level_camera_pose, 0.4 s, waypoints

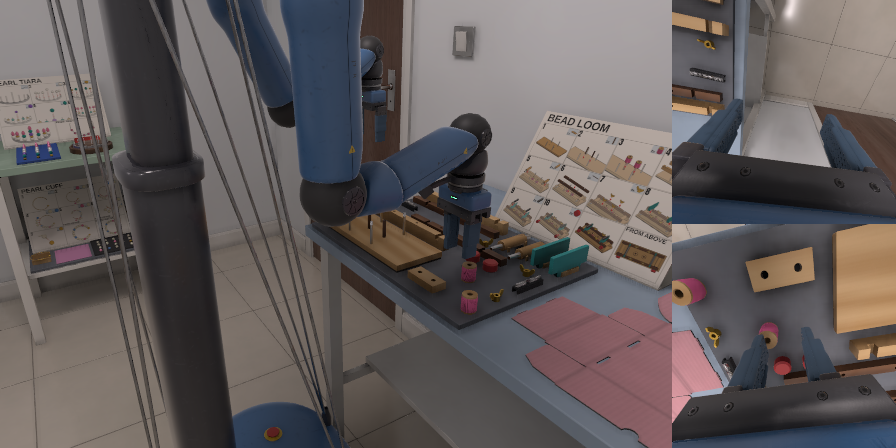R 234 438 909, 0 100 1, -50 -1 87, 42. L 87 330 1429, 0 100 0, -51 0 86, 94. Base. Camera 515, -1 39 92, 100 2 0
R558609477500600501450499587042 L522582607500600500449500586094 B500500500

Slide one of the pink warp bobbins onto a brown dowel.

R562612473500600500450500587042
